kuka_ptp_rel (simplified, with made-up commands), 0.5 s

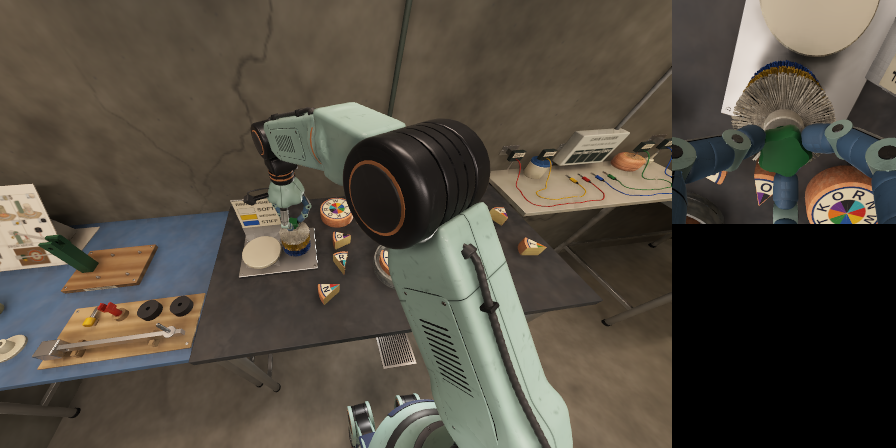R joints -27 31 73 -4 69 40, 511 258 158, 0 0 -100, 98 -21 0, 29, tips 0 -22 145, 19 11 146, -19 13 145. Torso joints 279. Base. Camera 51 199 628, 67 -10 -73, -15 -99 0

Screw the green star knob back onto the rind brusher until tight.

PTP_REL {A1 0.05, A2 -0.02, A3 0.04, A4 0.08, A5 -0.15, A6 55.90}
GRIP(14.3)
SET_index({index_x -1.2, index_y 0.9, index_z -0.1})
SET_middle({middle_x -0.1, middle_y -1.2, middle_z -0.1})
